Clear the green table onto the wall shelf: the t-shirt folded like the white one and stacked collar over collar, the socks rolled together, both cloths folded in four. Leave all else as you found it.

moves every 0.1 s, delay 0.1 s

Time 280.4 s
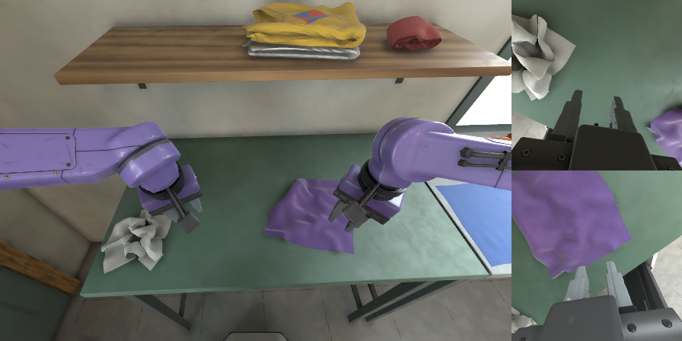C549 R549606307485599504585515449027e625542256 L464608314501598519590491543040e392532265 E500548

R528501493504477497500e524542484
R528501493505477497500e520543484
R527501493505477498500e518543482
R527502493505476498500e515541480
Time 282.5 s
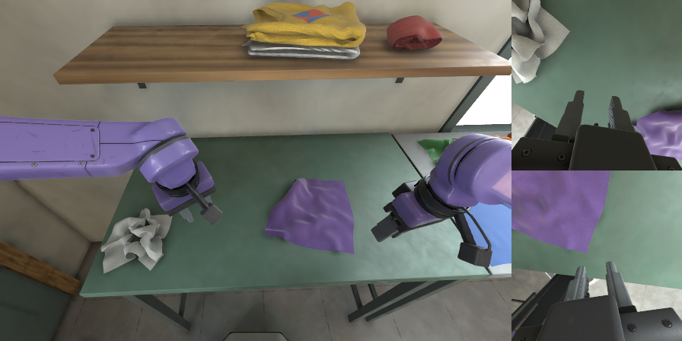C548 R567608302485599507593512535027e636570243 L473608314502599515580489559036e400530273 E500548

R490507502502475498503 L534504499495480493496
R490508502502475498500 L534504499495480494500
R490509502502475499500 L534505499495481494500
R490509502502475499500 L534505499495481494500
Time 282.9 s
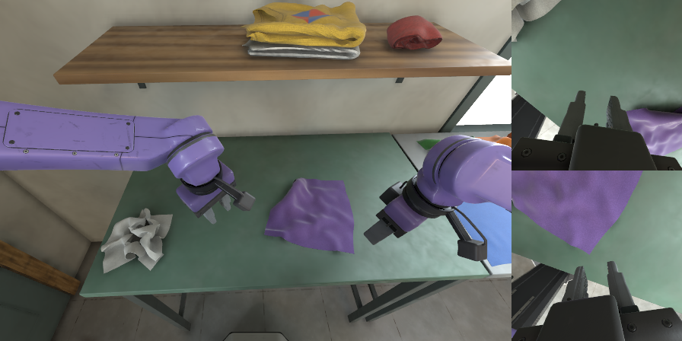C548 R564611302486599504580509559030e635566246 L484609314505599511565489575032e407530279 E500548

R491509502502475499500 L534506499495481494500
R490510501502475499500 L533508499495481494500
R490510501502475499500 L533509499495481495500
R490512501502475500500 L533513499495480496500
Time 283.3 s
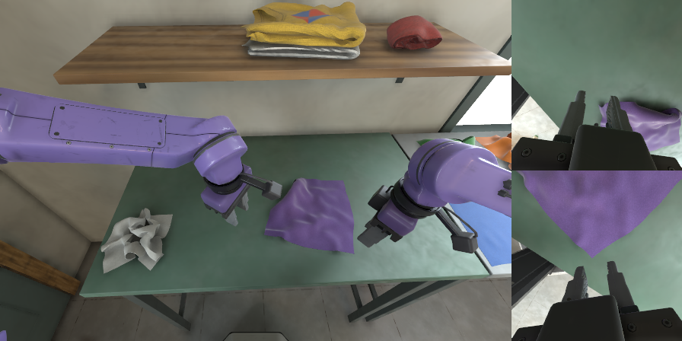C548 R561614303486599503561507579030e634562249 L494611314509599507547490587032e415531285 E500548

R491513501502475500500 L533516499495480496500
R491515500502475500500 L532520498494480497500e529507517
R491515500502475500500 L531522498494481497500
R492514500502478500500 L528520498495483497500
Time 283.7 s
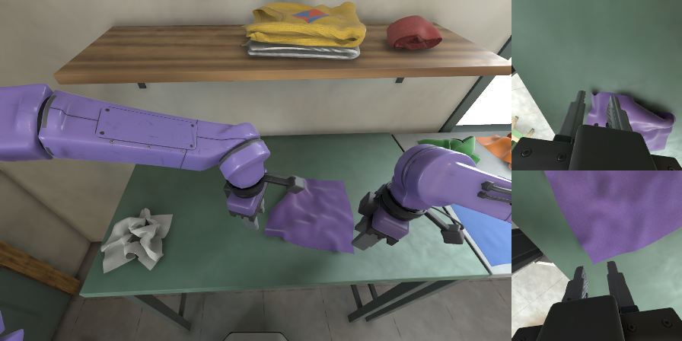C548 R558618303486599501538505592030e633560253 L504616314511599503527494596032e424533290 E500548

R493513500502482500500 L523518499496486497500
R495508500501488500500 L515512499
hold
hold
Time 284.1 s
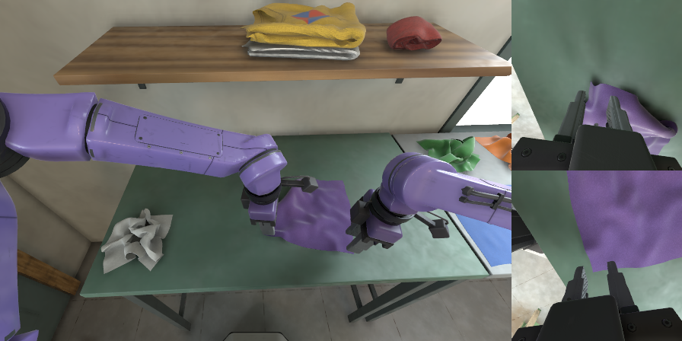C549 R556622303486599500520503598030e632559255 L511622313514599500513498599032e428536293 E500548

L501501500500499500500
R500500500
L500500500
R500501500 L500501500
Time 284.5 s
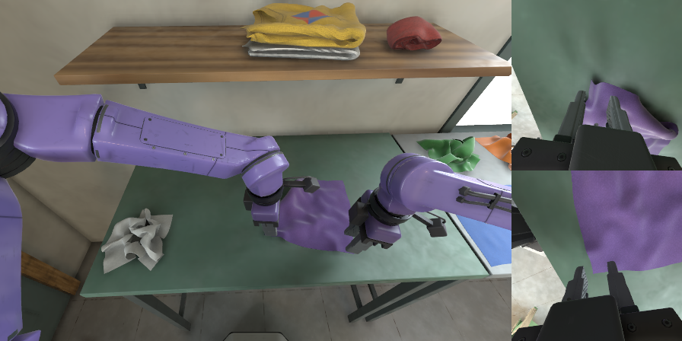C548 R556622303486599499519503598030e632559255 L512622313514599500512498599032e429536293 E500548

R500506500 L501505500
R500511500 L502510501
R500515501 L502515501
R500516501 L503517502
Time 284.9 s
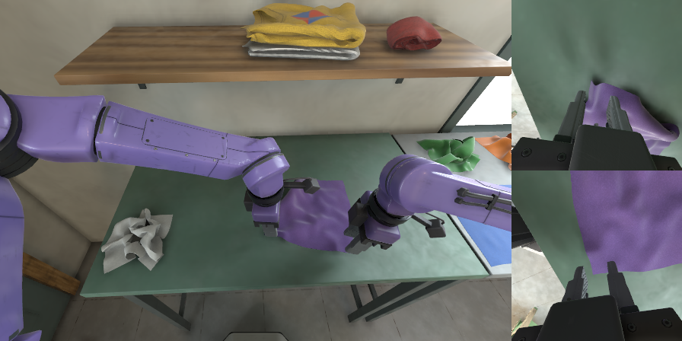C548 R556624303486599499519503598030e632560256 L512624314514599500512498599032e430537294 E500548

R499517501 L502517502
R499517500 L503517502
R499513500 L502513501
R500509500 L501509500
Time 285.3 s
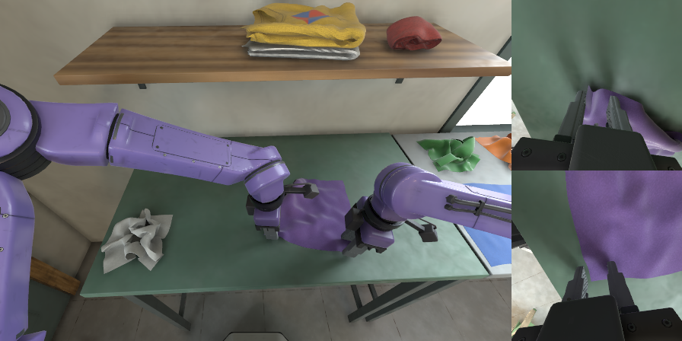C548 R556629303486599499519503598030e631560257 L513629314514599500512498599032e432540296 E500548

R500505499 L500506500500500500497
R500503500
R500502500 L500504501
L500503501
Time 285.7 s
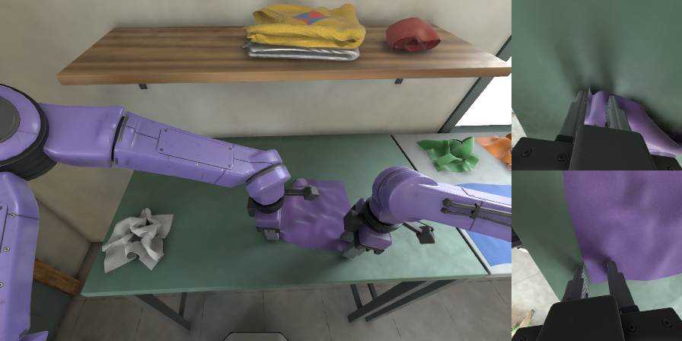C548 R556630304487599501519502598030e632561257 L513630315514599501512498599029e432540297 E500548

hold
hold
hold
R500502500499500500487 L500502500500500500490
L500502500500500500490
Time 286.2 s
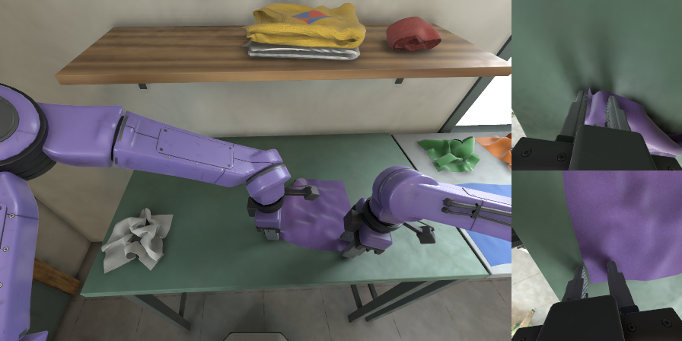C548 R556630304487599500519502598030e632560257 L513630314513599501512498599029e432540296 E500548

L500502500499501500497
hold
R500501500
hold
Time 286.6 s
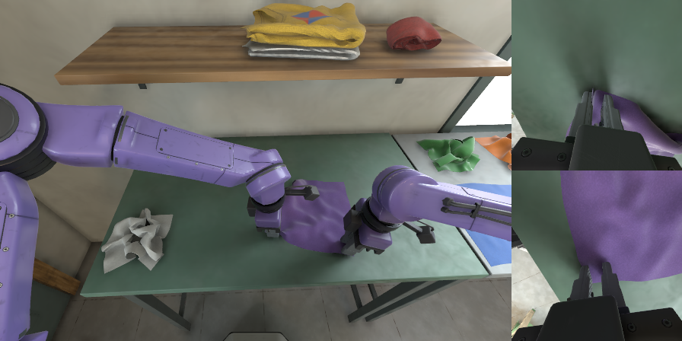C548 R556630304487599500519503598017e631560257 L513630314513599501512498599016e432540296 E500548

R500502500 L500503500
hold
R500502500500500501483 L500502500500500500492
L500502500500500500492
L500503499500500500495
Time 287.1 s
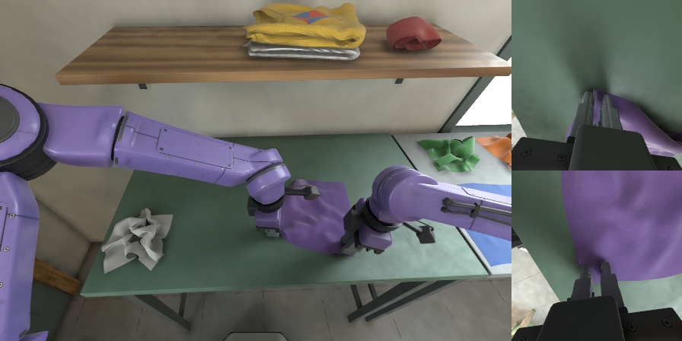C548 R556630304486599500519503598000e632560257 L513630315513599501513498599006e432540296 E500548

hold
R500501500 L499503500
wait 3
R500496499
R500492497500500500530
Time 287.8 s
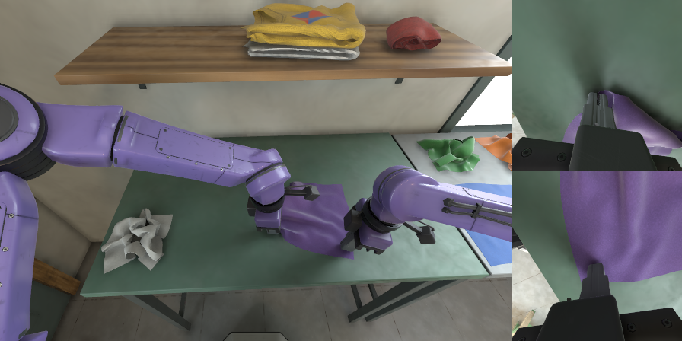C548 R556630304486599500519503598000e632561257 L513630314514599501513497599002e432540296 E500548

R499490494503498498500
R498491492505497497500
R498496492505497497500
R499500494
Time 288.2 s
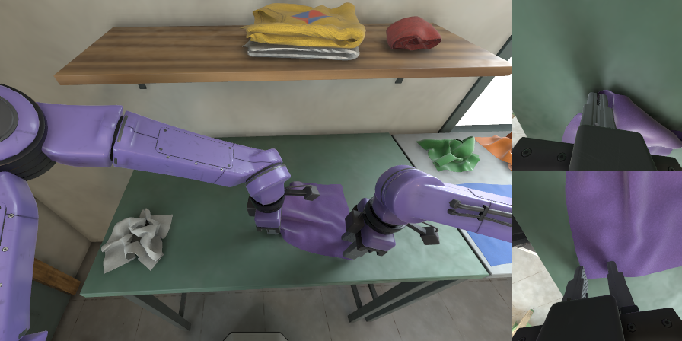C548 R556627302488599503517499599030e632561255 L513630314514599501513497599002e432540296 E500548

R500502496
R500502498
hold
hold
